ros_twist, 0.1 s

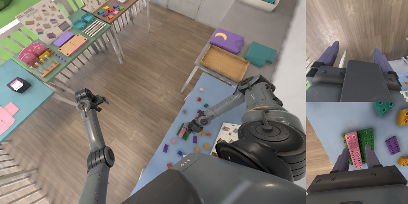R 107 -314 819, 0 0 -100, -91 -41 0, 44. L 607 188 980, 0 0 -100, 0 -100 0, 94. Base. Camera 205 -28 1731, 27 -17 -95, -53 -85 0

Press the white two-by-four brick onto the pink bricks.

right_twist: {linear: {x: -0.199, y: 0.086, z: 0.032}, angular: {x: 0.00, y: 0.00, z: -0.04}}
right_gripper: {position: 0.044}
left_twist: {linear: {x: 0.000, y: 0.000, z: 0.000}, angular: {x: 0.00, y: 0.00, z: 0.00}}
left_gripper: {position: 0.094}
cmd_vel: {linear: {x: 0.000, y: 0.000}, angular: {z: 0.00}}
